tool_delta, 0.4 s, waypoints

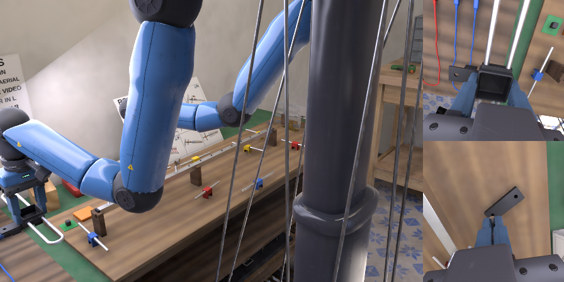R -252 581 1131, 0 100 0, -65 0 76, 7. L -451 498 805, -5 100 2, 69 2 72, 49. Base. Camera 666, -2 38 92, 100 4 0

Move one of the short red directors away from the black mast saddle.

R450529522500500490493 L500500500500500500490 B500500500
